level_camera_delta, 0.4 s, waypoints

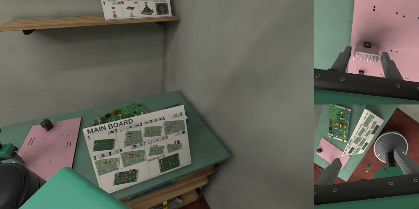R 120 -54 311, -13 98 15, 86 19 -48, 110. L -654 612 297, -1 100 0, 96 1 28, 62. Base. Camera 1444, 0 65 76, 100 0 0

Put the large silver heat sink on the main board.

R500500500 L500500500500500500475
